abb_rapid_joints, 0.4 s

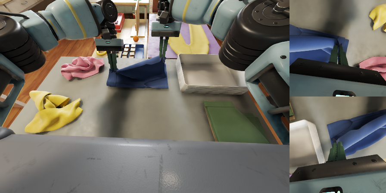R joints 132 -3 -107 31 -59 107 -146, 606 -65 137, -34 0 -94, 0 100 0, 4. L joints 126 17 -102 53 118 -109 37, 565 170 89, -50 -1 -86, -1 100 -1, 5. Torso joints 341. Base. Camera 203 2 426, 51 2 -86, 4 -100 0
T_ROB_R: MoveAbsJ [131.8,-3.3,-107.4,30.6,-58.6,106.6,-146.4], vmax, fine, tool0;
T_ROB_R: g_MoveTo 3.6;
T_ROB_L: MoveAbsJ [126.3,17.1,-102.0,52.7,118.2,-108.7,36.9], vmax, fine, tool0;
T_ROB_L: g_MoveTo 4.9;
Set_torso [341.4];
Set_base [0.0,0.0,0.0];

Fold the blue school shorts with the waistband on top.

T_ROB_R: MoveAbsJ [129.9,-2.2,-107.6,33.1,-58.2,105.8,-145.2], vmax, fine, tool0;
T_ROB_R: g_MoveTo 0.0;
T_ROB_L: MoveAbsJ [125.1,16.3,-104.5,51.4,120.6,-109.3,36.1], vmax, fine, tool0;
T_ROB_L: g_MoveTo 0.0;
